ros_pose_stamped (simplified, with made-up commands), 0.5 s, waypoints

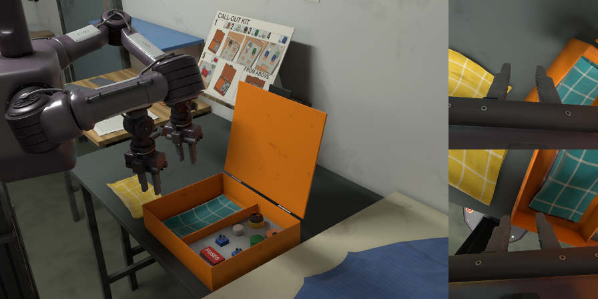R 319 12 910, 5 4 -100, 68 -74 0, 34. L 467 148 909, 6 5 -100, 68 -74 0, 34. Base. Camera 135 -1228 1646, 28 85 -45, 94 -34 -6
right_pose: {position: {x: 0.3190, y: 0.0122, z: 0.9100}, orientation: {x: -0.932, y: -0.362, z: -0.030, w: 0.010}}
right_gripper: {position: 0.0344}
left_pose: {position: {x: 0.4670, y: 0.1484, z: 0.9090}, orientation: {x: -0.931, y: -0.362, z: -0.038, w: 0.013}}
left_gripper: {position: 0.0342}
base: {forward: 0.0000, left: 0.0000, turn_left: 0.000}

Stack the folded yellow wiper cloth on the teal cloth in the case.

right_pose: {position: {x: 0.2875, y: 0.0644, z: 0.8950}, orientation: {x: -0.783, y: -0.622, z: -0.004, w: 0.005}}
left_pose: {position: {x: 0.3315, y: 0.2604, z: 0.8938}, orientation: {x: -0.782, y: -0.623, z: -0.008, w: 0.003}}
base: {forward: 0.0000, left: -0.0001, turn_left: 0.000}
